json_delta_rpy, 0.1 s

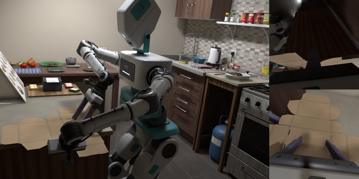R 438 115 869, 53 0 -85, 0 -100 0, 109. L 547 340 828, 0 -69 -73, 100 1 -1, 0. Base. Camera 697 1237 1385, -43 -86 -28, -90 42 9

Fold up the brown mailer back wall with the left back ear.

{"right": {"grip": 0.86}, "left": {"position": {"x": 0.3, "y": -28.0, "z": -3.5}}}
